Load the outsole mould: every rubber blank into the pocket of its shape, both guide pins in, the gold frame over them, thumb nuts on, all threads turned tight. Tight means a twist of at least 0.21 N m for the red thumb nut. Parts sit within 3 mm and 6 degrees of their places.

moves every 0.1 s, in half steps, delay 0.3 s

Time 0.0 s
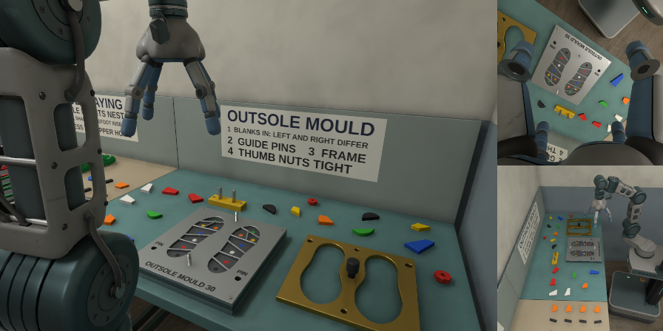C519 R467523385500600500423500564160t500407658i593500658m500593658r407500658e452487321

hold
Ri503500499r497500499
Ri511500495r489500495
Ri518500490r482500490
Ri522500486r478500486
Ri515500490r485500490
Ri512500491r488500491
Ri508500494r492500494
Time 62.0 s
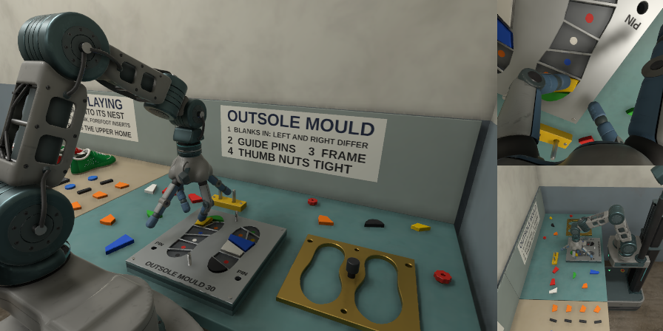C519 R460593430500600500428500570050t500465658i624500638m500534658r376500639e429494375

R386500524501532502500e461508496
R386502524499534503500e461514502
R387502523500534500500
R390502524500532500500
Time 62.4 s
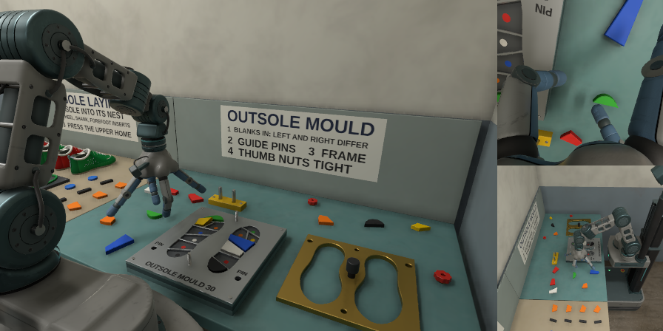C519 R437592435500600500447500585060t500460658i624500638m500539658r376500639e420493373

R394506522501532502500
R404520520501528502500
R419532515501524502500e475510527
R450538510501516502500e486506526
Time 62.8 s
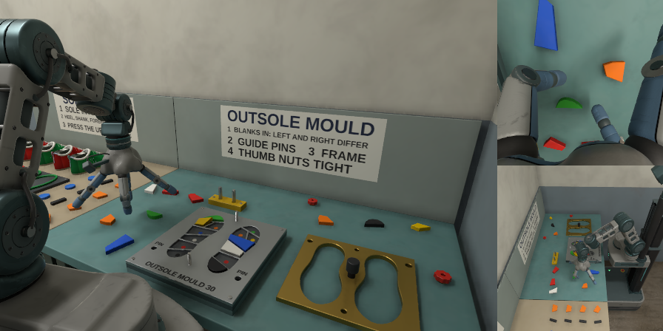C519 R412592440501600499469501595061t500460658i624500638m500540658r376500639e411496375

R478536506e494508520
R496522502e501504511
hold
hold
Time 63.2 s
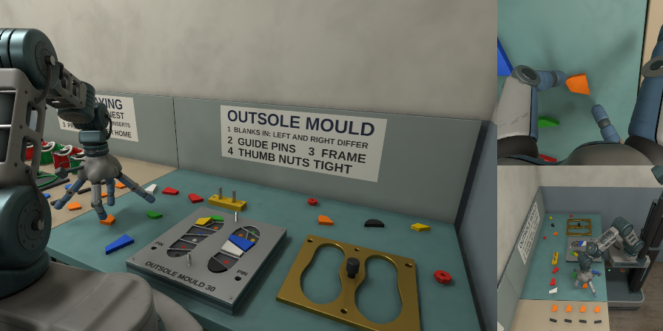C519 R398599443501600499484501599061t500460658i624500638m500540658r376500639e406499380

hold
R504482498
R512464497500502500500t500506500m500495500
R538452491500504500500
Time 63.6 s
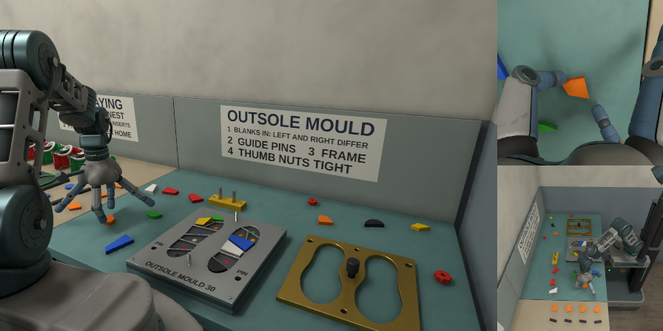C519 R397601443500600500484500599061t500460658i624500638m500540658r376500639e406499381

R567452487500506500500t500506500m500495500
R590466481500508500500t500506500m500495500
R604484477500510500500m500495500
R612496475499510498500t500507498i499500501m500490497r501500500
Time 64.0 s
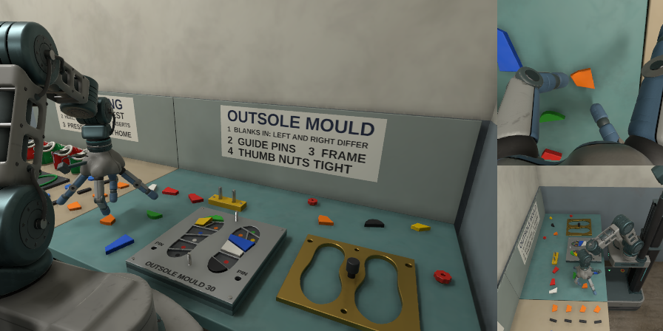C519 R403593442500600500486500599052t500465658i624500638m500536658r376500639e407497378

R614498476497510499500t500501500i500500499m500497500r500500499
R614500476498510501500t500499500i500500499r499500499
R614500474500510500500i501500499m500502501
R614500474499510498500e533502500
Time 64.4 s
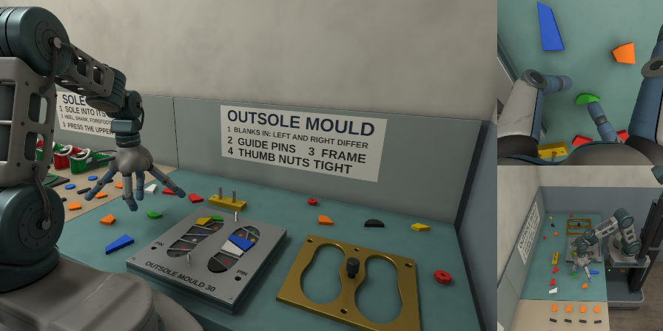C519 R425590437500600500492500600037t500472657i624500638m500528656r377500639e415492373

R610500476499510498500
R604506477499510498500
R596510480499510498500
R568514484
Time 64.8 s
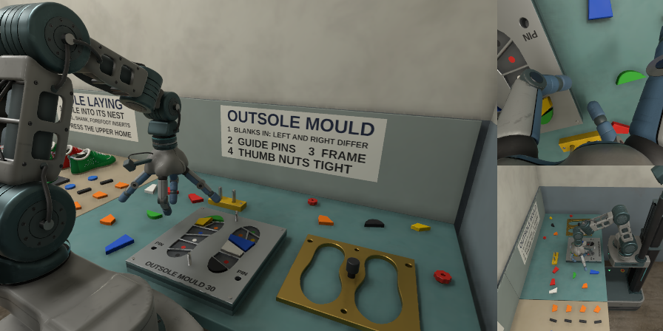C519 R450590432500600500500500600040t500470657i625500637m500529657r375500638e423491373

R542516492500504500500
R518512496
hold
hold
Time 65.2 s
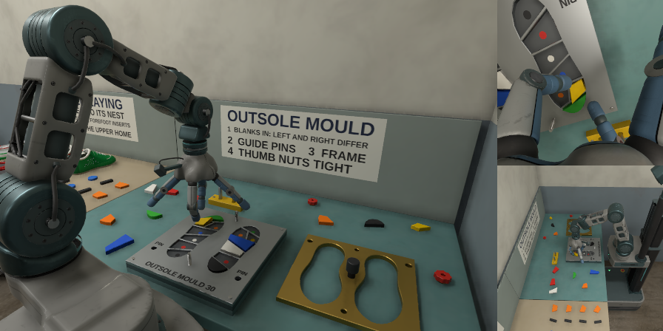C519 R467592428500600500505500600040t500470657i625500637m500530657r375500638e431492376

hold
R500504500
R500510500
R500514500
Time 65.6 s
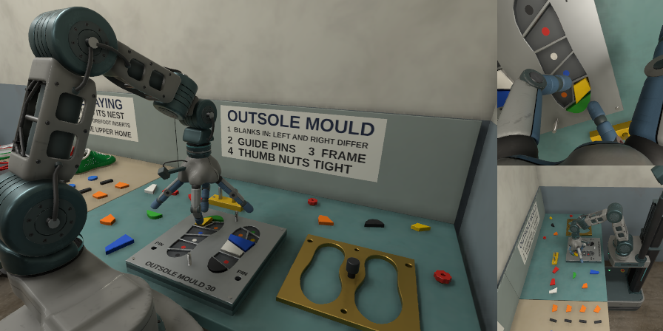C519 R468593428500600500506500600040t500470657i625500637m500530657r376500638e432492377

R500514500
R499508494
R499504487
R500500485
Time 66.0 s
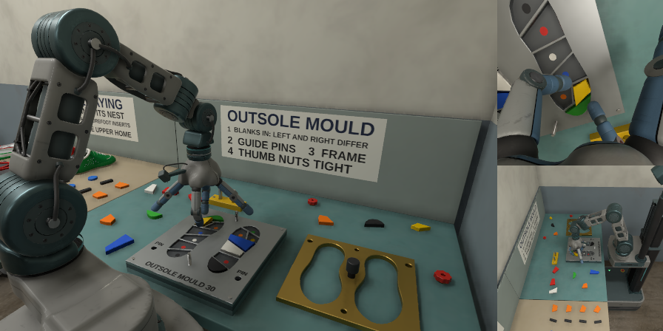C519 R468595428500600500506500600040t500470657i625500637m500530657r376500638e433493377

R500500485
R499500487
R500500491
R500500496
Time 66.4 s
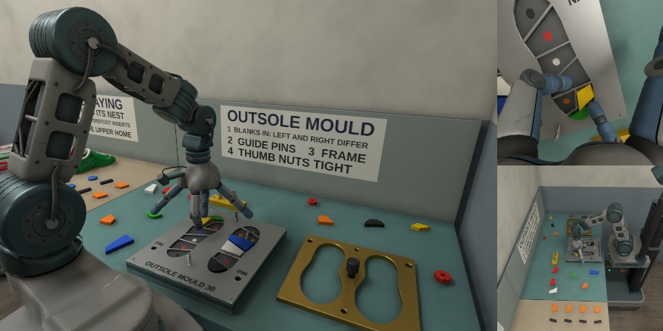C519 R468596425500600500506500600040t500470657i625500637m500530657r376500638e432493376

hold
R499500503
R501500506m500498500
R502492508
R502486508
